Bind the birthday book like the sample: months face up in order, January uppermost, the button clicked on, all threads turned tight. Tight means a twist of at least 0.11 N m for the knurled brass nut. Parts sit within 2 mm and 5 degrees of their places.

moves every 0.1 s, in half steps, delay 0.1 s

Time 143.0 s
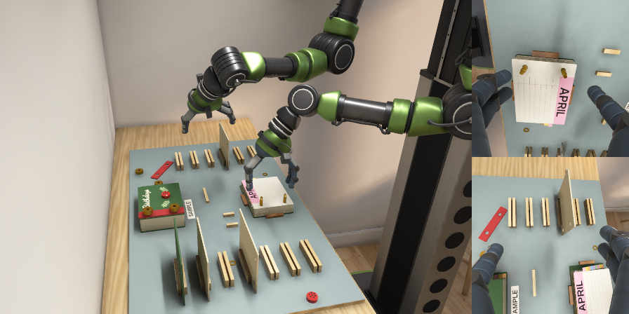C529 R482617509503581559596480522119t500431645i512568647m488567647e568571530 L522639467499600500403499477085t500552645i512449647m488449646e621578442

R502500500498500500500 L443460421481500495500t500488500i500512500m500512500
R507502497496500501500 L444466417481500495500t500488500i500512500m500512500
R515504494494500501500 L444468417481500495500t500488500i500512500m500512500
R522504489491500503500 L444470417481500495500t500488500i500512500m500512500
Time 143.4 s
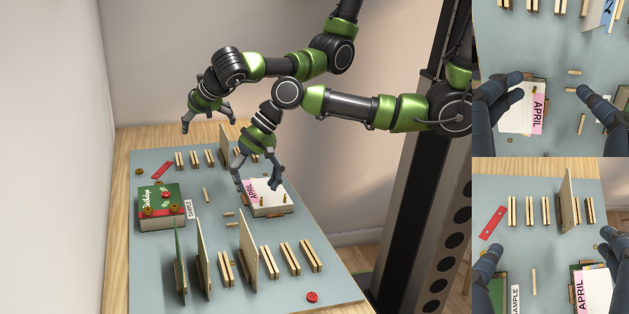C529 R482618509503582557596481523119t500431645i512568647m488567647e569572531 L511633453502599489403500477057t500537645i512463647m488464646e612577444

R528506486490500502500 L444474417481500495500t500498500i500501500m500501500
R535508481487500504500 L444480415479500495500t500493499i500505499m500505499
R540510478483500504500 L444486413479500495500t500499500i500501500m500501500
R544512474481500505500 L445492411477500494500t500493498i500506499m500506499
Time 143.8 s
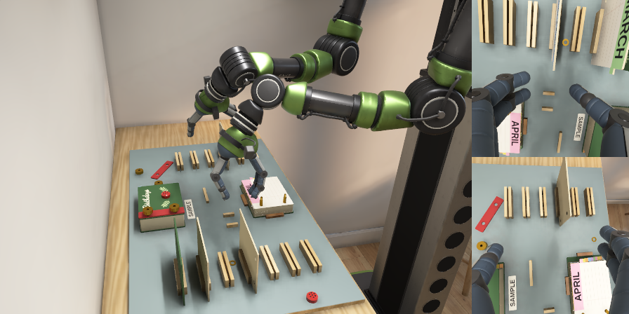C529 R488619505501586551596485524119t500431645i512568647m488567647e573574533 L500629437506597476403500477044t500530645i512469646m488470646e601576445

R549512473479502505500 L445496411477500494500t500498500i500502500m500502500
R555516470477502507500 L446498413477500494500t500497500i500502500m500502500
R562516467475500506500 L450498418479500495500t500492498i500506499m500506499
R566518463471500508500 L456500429480500497500t500499500i500501500m500501500
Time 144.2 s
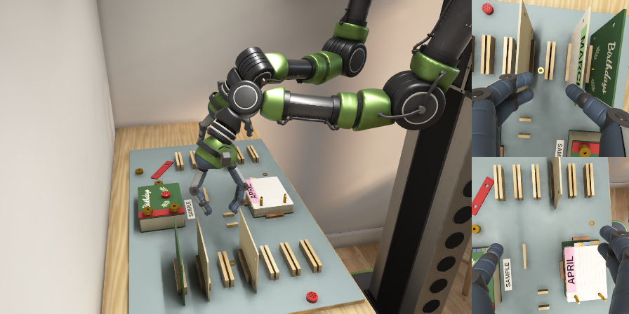C529 R496622499497592539597492525119t500431645i512568647m488567647e581576538 L490629422509593463403501477036t500526645i512472646m488473646e589572443

R573520460469500507500 L462500440484500498500t500494499i500505499m500505499
R577522457466502509500 L472500455488500498500t500505502i500499501m500498501
R584524454464502509500 L480498469492500499500
R588526450462500511500 L490498482494500499500
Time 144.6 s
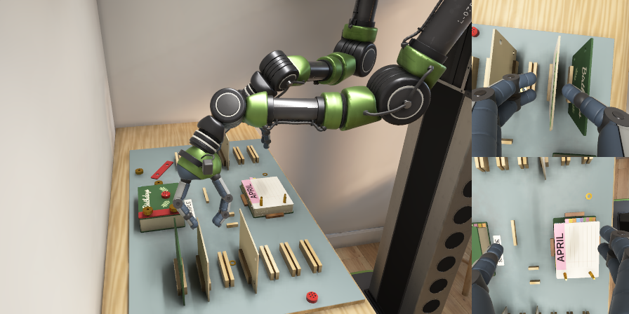C529 R509626491492598520597503525119t500431645i512568647m488567647e592578546 L484629412511589456403500477035t500526645i512474646m488474646e582569442

R590526451460500510500
R577522457466500509500
R559516468473500506500
R535510481
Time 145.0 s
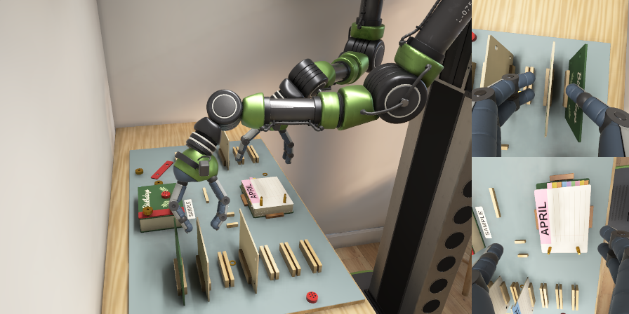C529 R522630482485599500596514523119t500431645i512568647m488567647e600577556 L484629411511589455403500477038t500528646i512473647m488473646e581569442

hold
hold
hold
hold
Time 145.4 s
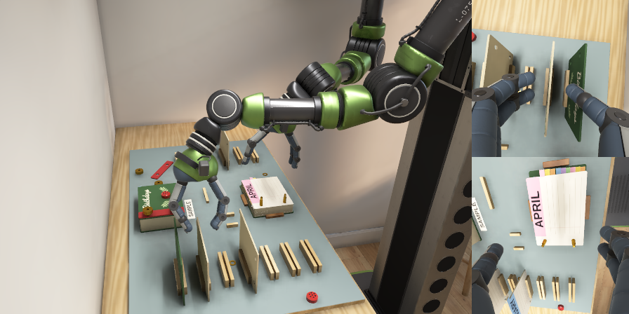C529 R524631481485599497596515523119t500431645i512568647m488567647e601577557 L483629411511589455403500477038t500528646i512473647m488473646e581569442

L504512503t500495500i500504500m500504500
L502528502500502502500i500505500
L502544502t500495500i500505500m500505500
L500550500t500495500i500505500m500505500
